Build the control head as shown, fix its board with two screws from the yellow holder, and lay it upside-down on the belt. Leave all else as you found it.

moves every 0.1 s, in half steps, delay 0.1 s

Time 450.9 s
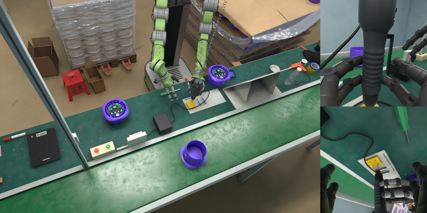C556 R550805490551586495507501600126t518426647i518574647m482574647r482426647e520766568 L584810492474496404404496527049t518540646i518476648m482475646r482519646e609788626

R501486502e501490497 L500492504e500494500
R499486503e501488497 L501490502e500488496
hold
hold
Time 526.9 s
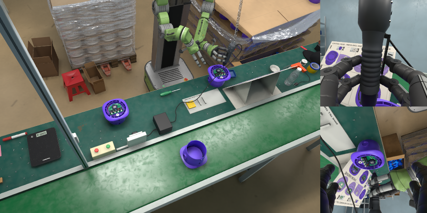C556 R590781546559580508484501599126t518426647i518574647m482574647r482426647e533776599 L639788554569484430428495431036t519525651i518473649m482472646r482516646e614773669

hold
hold
hold
hold
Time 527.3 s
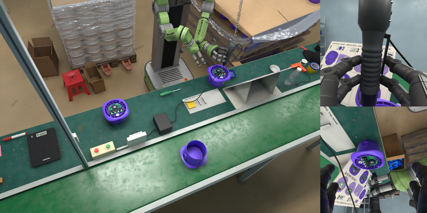C556 R590781546559580508484501599126t518426647i518574647m482574647r482426647e533776599 L639788554569484430428495431036t519525651i518473649m482472646r482516646e614773669

hold
hold
hold
hold
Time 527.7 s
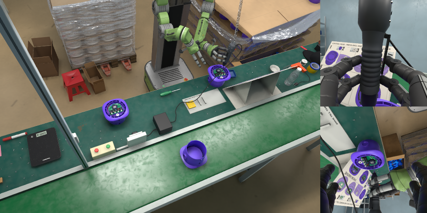C556 R590781546559580508484501599126t518426647i518574647m482574647r482426647e533776599 L639788554569484430428495431036t519525651i518473649m482472646r482516646e614773669

hold
hold
hold
hold
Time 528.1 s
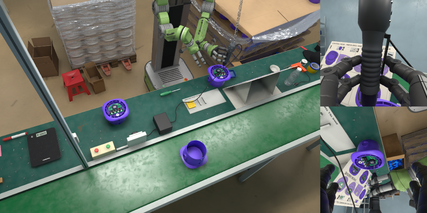C556 R590781546559580508484501599126t518426647i518574647m482574647r482426647e533776599 L639788554569484430428495431036t519525651i518473649m482472646r482516646e614773669

Re500502500 L502502503e499502498
R499500503
R499502503e500504500 L502502503e499502498
Re498502501
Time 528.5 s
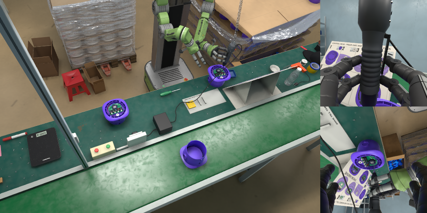C556 R590781546559580508484501599126t518426647i518574647m482574647r482426647e533777599 L639788554569484430428495431036t519525651i518473649m482472646r482516646e614773669

Re500502500 Le500502500
hold
hold
hold
